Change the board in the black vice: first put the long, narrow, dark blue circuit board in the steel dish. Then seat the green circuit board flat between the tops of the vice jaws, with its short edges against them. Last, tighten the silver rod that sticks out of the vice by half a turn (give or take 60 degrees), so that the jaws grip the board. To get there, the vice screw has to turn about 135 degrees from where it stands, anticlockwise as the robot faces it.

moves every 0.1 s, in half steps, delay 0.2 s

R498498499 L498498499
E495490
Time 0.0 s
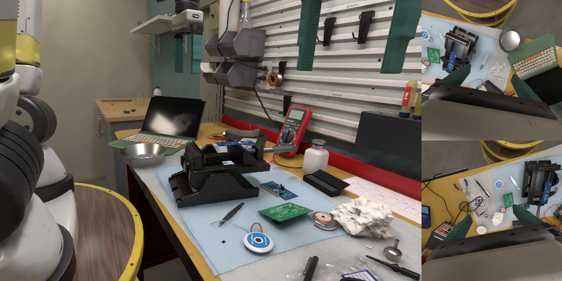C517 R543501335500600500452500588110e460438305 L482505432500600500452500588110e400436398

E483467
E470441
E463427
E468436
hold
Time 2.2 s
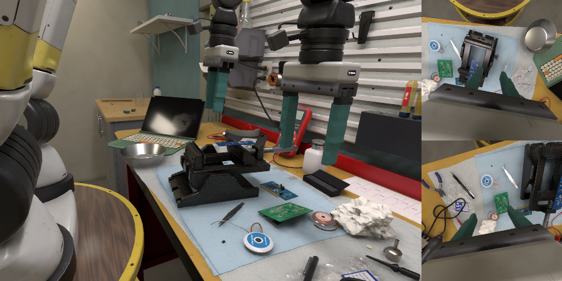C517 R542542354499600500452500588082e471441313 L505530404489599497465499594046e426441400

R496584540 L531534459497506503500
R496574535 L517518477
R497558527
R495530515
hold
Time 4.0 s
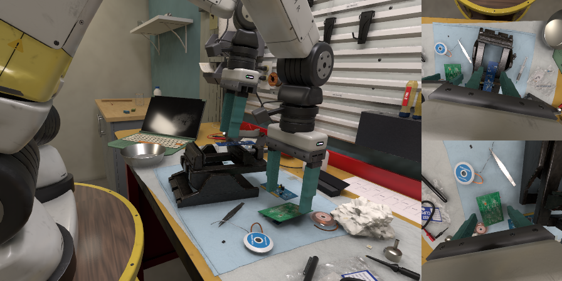C517 R541572364500600500451500587082e484449323 L511544395487599496470500595046e437445399

R498522499 L494518499
hold
L498498499
hold
hold
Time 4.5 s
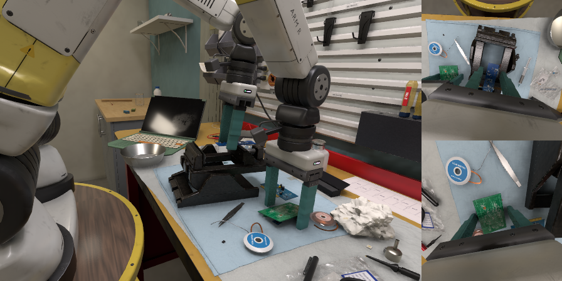C517 R541576364500600500451500587082e486450325 L511547395487599496470500595046e438446400

hold
R498500499500500500477 L498498499500500500476
hold
hold
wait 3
R498500499500500500495
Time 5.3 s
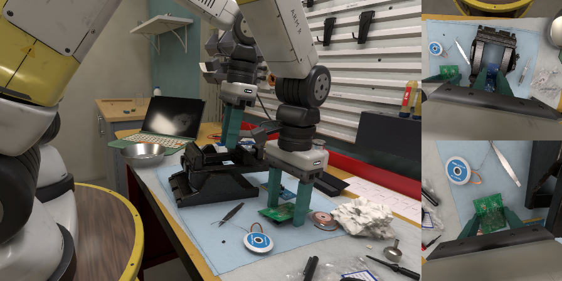C517 R541576364500600500451500587064e486450325 L511547395487599496470500595027e438446400

L497500501500500500494
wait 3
R496476500500500500492 L489480504
R493448501 L476462511
R489422506503502499500 L449470526
R482410512504502500500 L426492540499500502500
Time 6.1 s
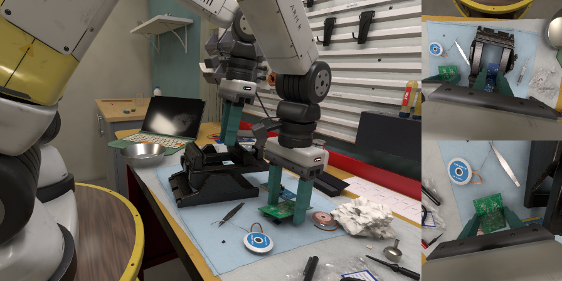C517 R541571364500600500451500587063e483448323 L509543396487599496470500595027e435444400

R474408519504502500500 L417504547498500504500
R465414526507504499500 L416508548
R448428539512508498500 L416510548500500504500
R435444548513510499500 L414512548
R428460556515510500500 L414516548
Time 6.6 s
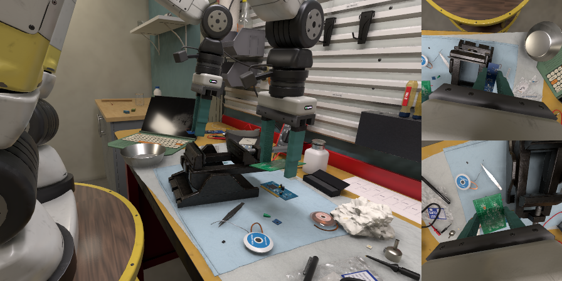C517 R532547371501600507455494589063e469441316 L487544409485599495470500595027e418439401

R423472558516510498500 L414520548499500502500
R421478557517510496500 L417524545498500504500
R426484555518510499500 L419528546
R442502543513508499500 L420532544501500503500
R459516528509506500500 L423534543501500503500
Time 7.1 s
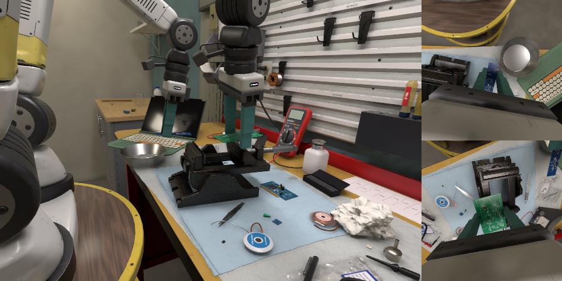C517 R512540386505598522464482592063e456436311 L464551422483598494470501595027e405437401

R479512513 L425538542
R495502502 L428538541501500503500
L438532532
L455524524501500503500
L475512513
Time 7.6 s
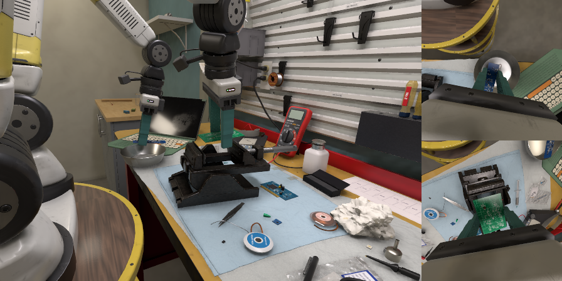C517 R506542391506597525467478592063e455436311 L444561434481598493470500595027e401437402

hold
hold
hold
hold
hold
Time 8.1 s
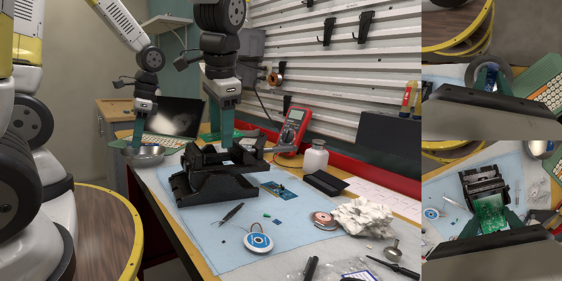C517 R506542391506597525467478592063e455436311 L441563435480598494470500595027e401437403

R499500497 L501500498
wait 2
L499498497
hold
L497502497
R499506497502500501500 L496524498
R499514497 L496544498
R501518498503500503500 L496546498
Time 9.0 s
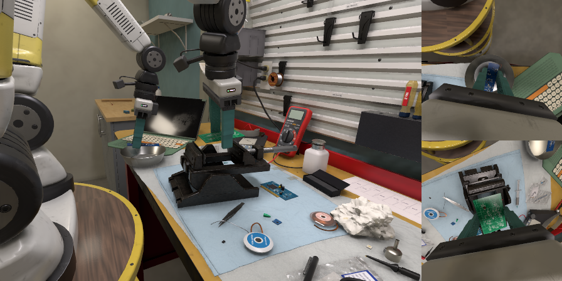C517 R507542390506597525467478592063e455436311 L441564435480598494470500595027e402437404

R501516498 L497538497
R499508497 L499520497
L498504499
hold
hold
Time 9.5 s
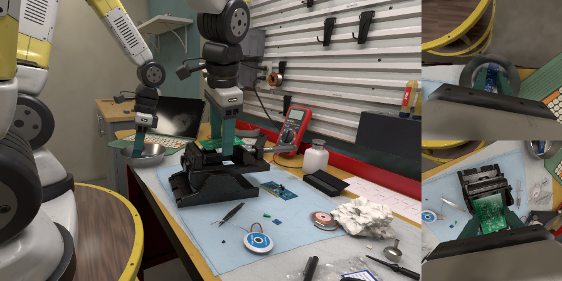C517 R507546390504596527467476591063e456437312 L441573435480598494470500595027e408439408

L499500497500500500513
hold
hold
hold
hold
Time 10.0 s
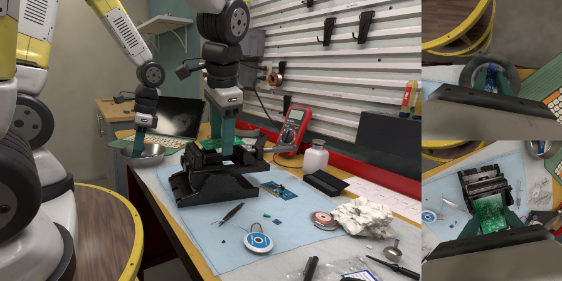C517 R507546390504596527467476591063e456437312 L441573435480598494470500595034e408439408

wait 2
R496502498
R493506497 L498494499
R493506497498500499500 L498476499
R493504497 L498452499
R494504498 L497430501
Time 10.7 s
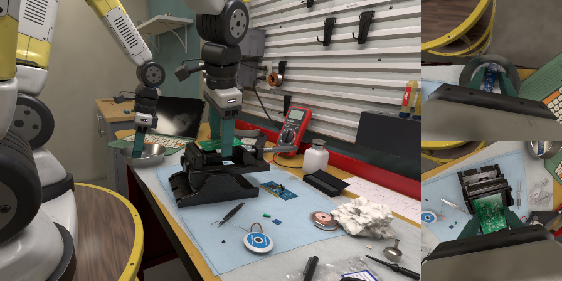C517 R506547390504596527467476591063e456437312 L440572435480598494470500595040e406438406

R494504498 L496418505
R494504498499500506500 L492412514
R494504498498500510500 L487412520
R495506496495500511500 L483422523
R495506496496500509500 L483438523
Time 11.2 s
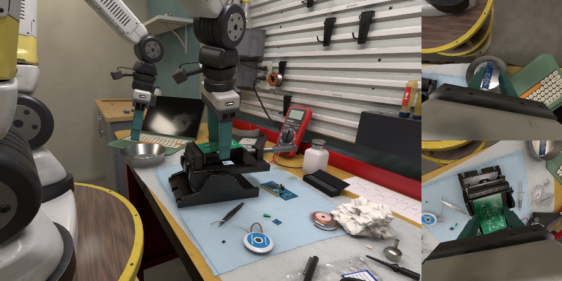C517 R505548390501597526468476592063e458437313 L439551437480598494470500595040e392435397

R497506497499500508500 L489464515
R496504498499500506500
R497502497498500504500
hold
hold
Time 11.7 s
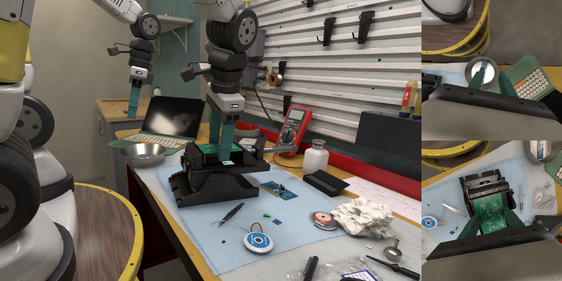C517 R505550390494597523469476592063e461438315 L437540441480598494470500595040e389435395

R496502498500500500517 L490498513
L481498529
L475500543
R497498497 L471500553
R501474494 L470500550
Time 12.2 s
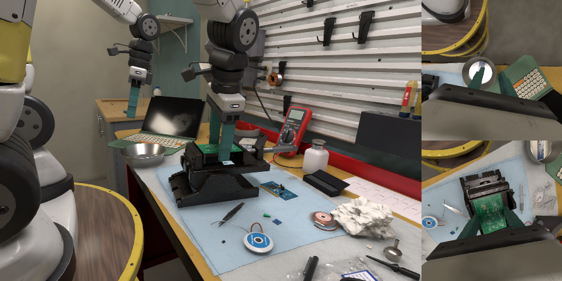C517 R505550390494597523469477592065e461438316 L434540446480598494470500595040e390435396

R507452490504500500500 L473498543
R519448491514502502500 L483498523
R534456497524504506500 L495498507
R542474503530504506500
R544490508533504505500
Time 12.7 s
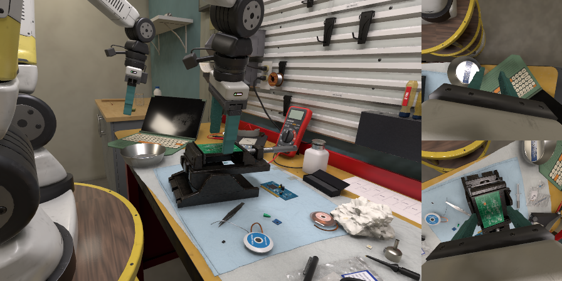C517 R508541388493595530471469591080e458437310 L428541457480598493470500595040e392436399

R544496510533506505500
R544498510534506506500
R542498509534506506500
R542498509534506506500
R542502509534504506500
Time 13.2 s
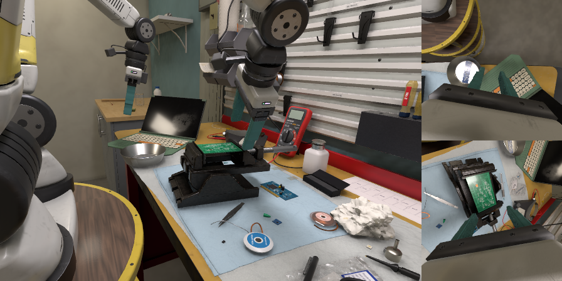C517 R521538391490581558478441578080e465439309 L429540457480598494470500595040e392436399

R542504509533504505500
R539506510533506505500
R537508510534506506500
R535512509534506506500
R535516509534506506500
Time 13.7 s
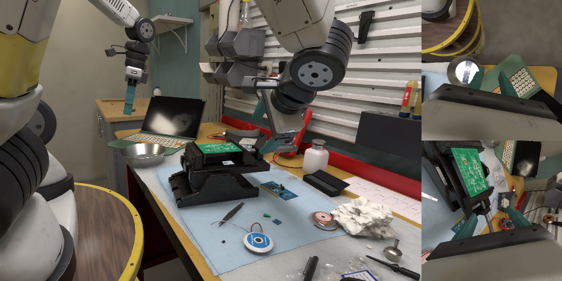C517 R533540394489558581486419556080e481446307 L429540457480598494470500595040e392436399

R532522507534506506500
R530526506534506506500
R528528510534506506500
R530528517533506505500
R527528533531504505500
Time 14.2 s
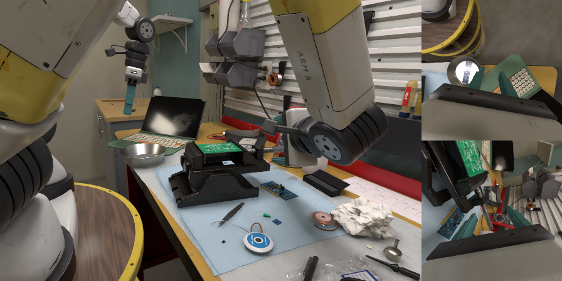C517 R543546397491528596494404527080e501461304 L429540457480598494470500595040e392436399

R521526548526504505500
R509516554518504503500
R501506548
R496500529
hold
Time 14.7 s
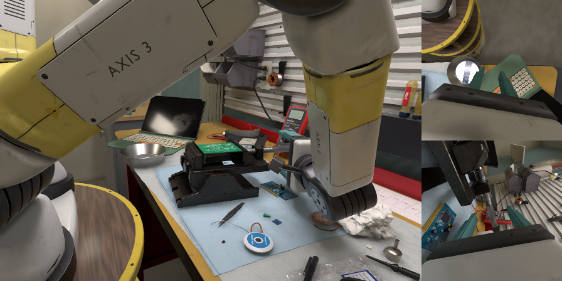C517 R549552408494505600498400505080e515477307 L429540457480598494470500595040e392436399

hold
hold
R498498499500500500460
R498498499500500500460
R498498499500500500460
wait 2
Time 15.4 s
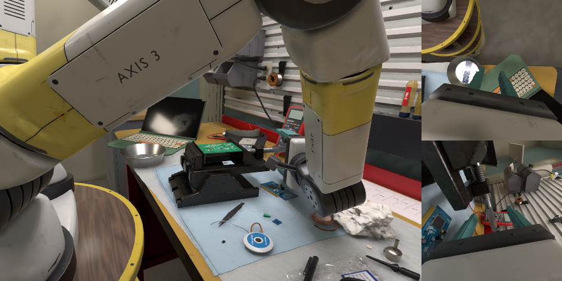C517 R548552411495505600499400505080e515477307 L429540457480598494470500595040e392436399

R498498499500500500460
R498498499500500500460
hold
hold
hold
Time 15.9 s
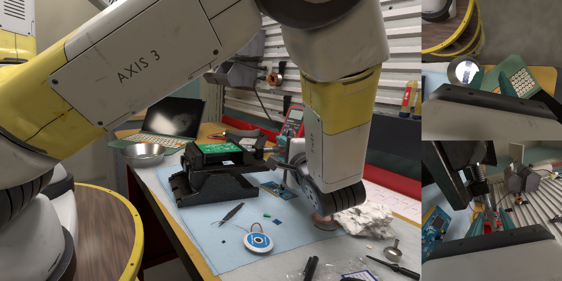C517 R548552411495505600499400505020e515477307 L429540457480598494470500595040e392436399

hold
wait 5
R498498499499500497500
R498500499485500494500
R499504497472500490500
R496502498468500488500
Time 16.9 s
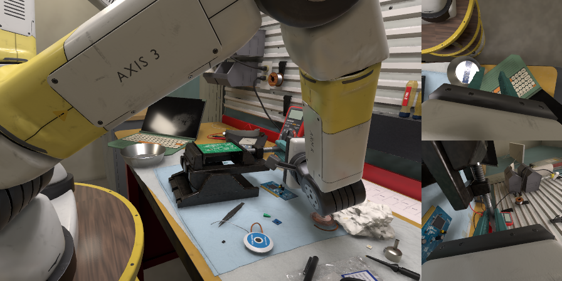C517 R549553411495510599498401510017e513475308 L429540457480598494470500595040e392436399

R497504497466500488500
R499504497466500488500
R497504497466500488500
R497504497466498488500
R497504497468498488500
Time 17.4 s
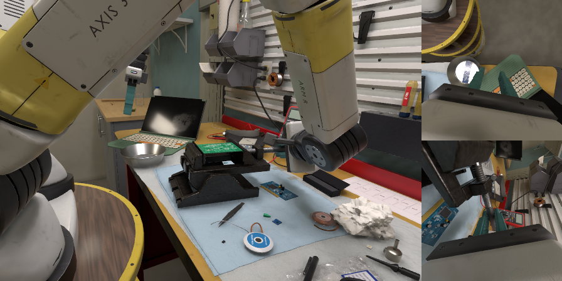C517 R549554410498543590487410542017e501461314 L429540457480598494470500595040e392436399

R497502497469498486500
R497504497466498488500
R498504495466500488500
R498504495466498488500
R498504495466498488500
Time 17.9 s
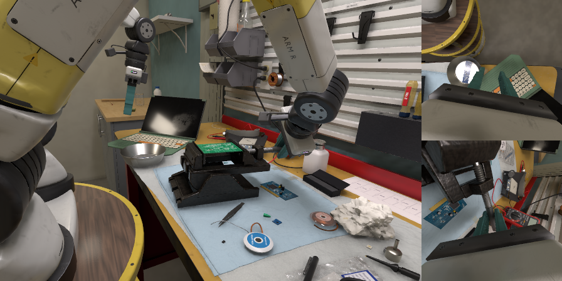C517 R549556409503569572479430568017e490452322 L429540457480598494470500595040e392436399

R497502497466498488500
R497502497468498488500
R500504496468498488500
R500504496466498488500
R500504496466498488500
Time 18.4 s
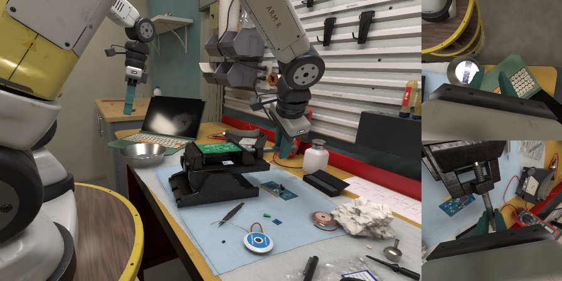C517 R549556408512588546472459587017e479449335 L428540457480598494470500595040e392436399

R500504496466498488500
R501504494465498489500
R498502495465498489500
R498502495466498488500
R499502493466498488500
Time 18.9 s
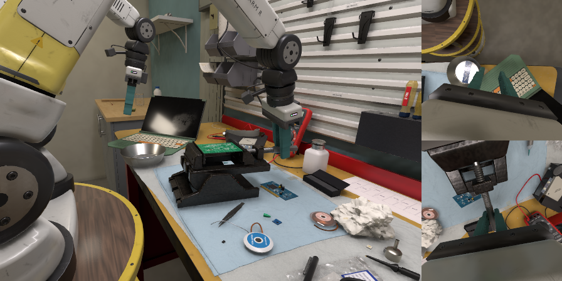C517 R550557406522596514469493595017e470451352 L429541457480598494470500595040e392436399

R501502494465500489500
R501502494467500490500
R501500494468498488500
R501500494466498488500
R501500494465498489500
